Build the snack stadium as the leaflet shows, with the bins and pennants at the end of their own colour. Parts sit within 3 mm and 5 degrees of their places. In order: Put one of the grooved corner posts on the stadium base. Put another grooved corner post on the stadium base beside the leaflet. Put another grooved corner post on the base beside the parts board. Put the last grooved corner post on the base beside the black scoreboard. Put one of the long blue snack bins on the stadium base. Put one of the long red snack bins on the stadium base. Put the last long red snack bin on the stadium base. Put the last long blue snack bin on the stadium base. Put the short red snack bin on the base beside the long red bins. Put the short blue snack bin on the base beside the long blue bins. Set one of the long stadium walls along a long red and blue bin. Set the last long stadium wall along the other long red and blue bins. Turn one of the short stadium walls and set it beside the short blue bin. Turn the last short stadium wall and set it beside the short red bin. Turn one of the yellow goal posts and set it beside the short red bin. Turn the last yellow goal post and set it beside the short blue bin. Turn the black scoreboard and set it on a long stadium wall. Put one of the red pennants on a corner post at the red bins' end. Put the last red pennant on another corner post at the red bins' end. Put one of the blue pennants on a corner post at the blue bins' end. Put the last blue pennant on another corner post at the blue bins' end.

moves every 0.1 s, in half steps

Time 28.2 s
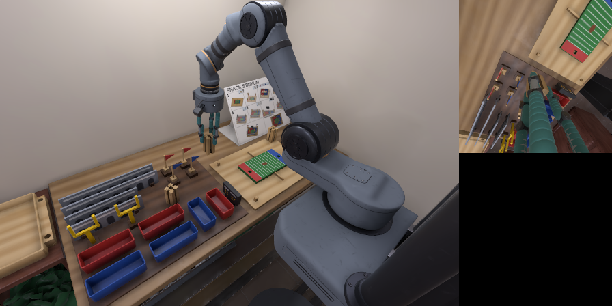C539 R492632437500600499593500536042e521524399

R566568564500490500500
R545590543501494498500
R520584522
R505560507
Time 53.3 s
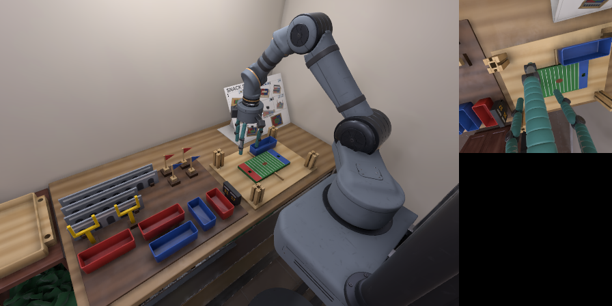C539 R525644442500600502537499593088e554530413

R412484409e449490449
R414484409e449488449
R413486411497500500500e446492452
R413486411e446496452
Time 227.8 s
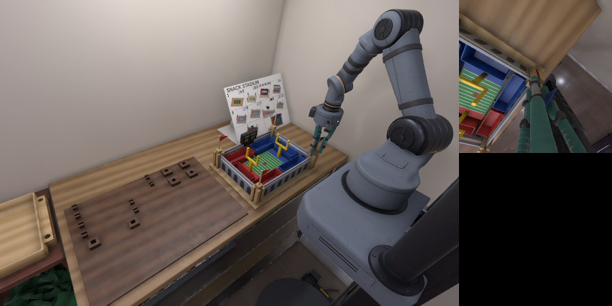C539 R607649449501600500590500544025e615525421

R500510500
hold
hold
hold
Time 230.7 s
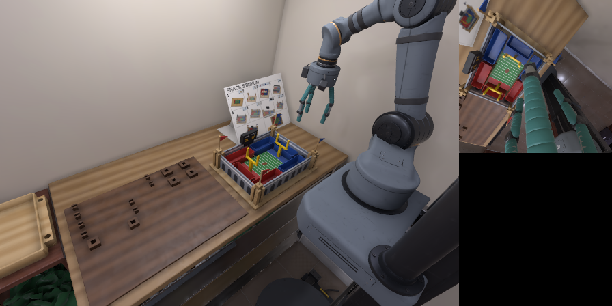C539 R588608448500600499590500543090e611509401

hold
hold
hold
hold
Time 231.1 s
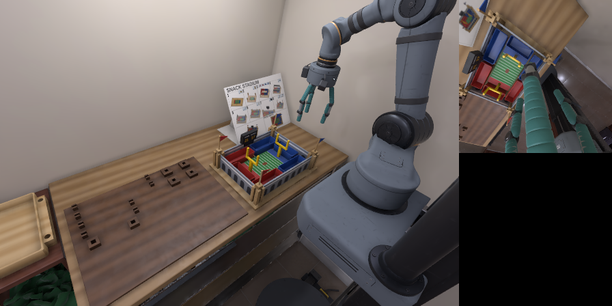C539 R588608448500600499590500543090e611509401

done
